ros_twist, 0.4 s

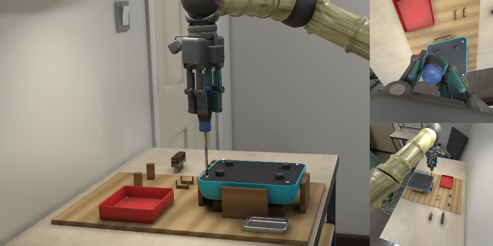R 685 99 1108, 0 0 -100, -56 -83 0, 31. Base. Camera 394 1362 1339, 25 -95 -20, -97 -25 -4

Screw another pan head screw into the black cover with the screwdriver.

twist: {linear: {x: 0.001, y: 0.002, z: 0.000}, angular: {x: 0.01, y: 0.01, z: -2.03}}
gripper: {position: 0.000}
cmd_vel: {linear: {x: 0.000, y: 0.000}, angular: {z: 0.000}}
